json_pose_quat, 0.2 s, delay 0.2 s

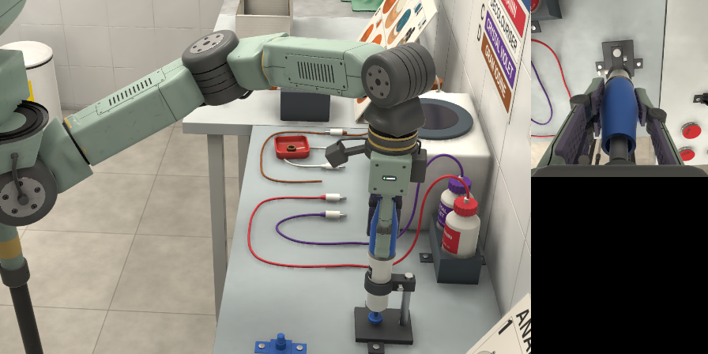R 793 -48 175, 0 0 -100, 0 -100 0, 36. Base. Camera 769 -941 824, -13 84 -53, 99 16 0
{"arm": {"position": [0.793, -0.048, 0.175], "rotation": [0.000, 1.000, 0.002, 0.001], "gripper": 0.036}, "base": [0.000, 0.000, 0.000]}

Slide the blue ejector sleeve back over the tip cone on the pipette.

{"arm": {"position": [0.793, -0.048, 0.157], "gripper": 0.022}}
